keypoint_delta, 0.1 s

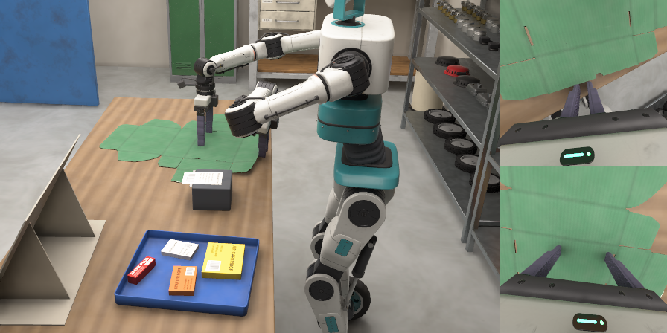R -150 853 1937, -2 100 0, 17 0 98, 110. L 59 848 1804, 0 95 32, 27 -30 91, 18. Base. Camera 868, 1 45 89, 100 -2 0

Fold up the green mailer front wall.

R504514501505501495506500504 L505496499477498503478495511 B500500500
